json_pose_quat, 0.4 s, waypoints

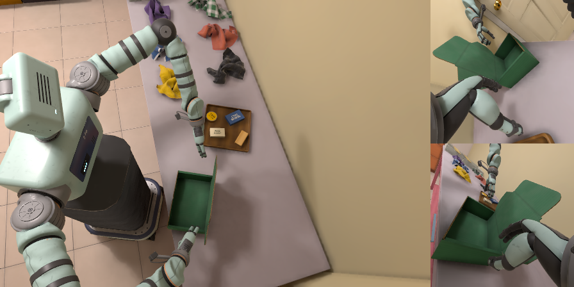R 452 -209 133, 2 27 -96, 48 84 24, 42, tips 13 15 104, 18 69 105, 3 70 105. L 455 177 107, 24 -2 -97, -27 96 -8, 81, tips 12 3 104, 18 -91 103, 3 -93 103. Base. Camera 456 -299 1180, 5 42 -91, 99 10 10
{"right": {"position": [0.452, -0.209, 0.133], "rotation": [0.025, -0.249, -0.959, -0.132], "gripper": 0.042, "thumb": [0.013, 0.015, 0.104], "index": [0.018, 0.069, 0.105], "middle": [0.003, 0.070, 0.105]}, "left": {"position": [0.455, 0.177, 0.107], "rotation": [0.117, -0.141, 0.983, -0.025], "gripper": 0.081, "thumb": [0.012, 0.003, 0.104], "index": [0.018, -0.091, 0.103], "middle": [0.003, -0.093, 0.103]}, "base": [0.000, 0.000, 0.000]}

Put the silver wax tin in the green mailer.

{"right": {"position": [0.455, -0.239, 0.148], "rotation": [0.177, -0.406, -0.872, -0.208], "gripper": 0.037, "index": [0.018, 0.064, 0.105], "middle": [0.003, 0.065, 0.105]}, "left": {"position": [0.475, 0.279, 0.097], "rotation": [0.055, -0.190, 0.980, -0.010], "gripper": 0.077, "thumb": [0.012, 0.004, 0.104], "index": [0.018, -0.084, 0.105], "middle": [0.003, -0.087, 0.106]}, "base": [0.000, 0.000, -0.001]}
